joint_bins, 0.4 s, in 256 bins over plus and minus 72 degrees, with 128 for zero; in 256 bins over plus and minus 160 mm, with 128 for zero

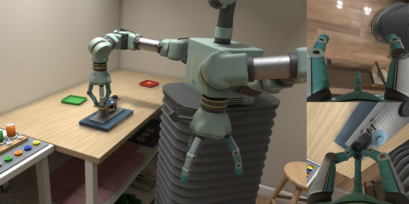R joints 94 44 -93 111 -122 108 60, 464 -203 107, 0 0 -100, -88 47 0, 18, tips 0 -17 146, 16 8 146, -14 9 146. L joints 15 112 -14 132 -100 93 -84, 280 428 175, 0 0 -100, 0 -100 0, 142, tips 0 82 147, 71 -41 147, -71 -41 147. Torso joints 303. Base. Camera 599 954 555, -29 -89 -35, -96 29 6

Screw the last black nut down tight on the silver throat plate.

119 128 140 128 118 140 206 6 128 128 128 128 128 128 128 128 128 128 128 128 128 128 128 128 255 128 128 128 128 128 128 128 128 128 128 128 128 128
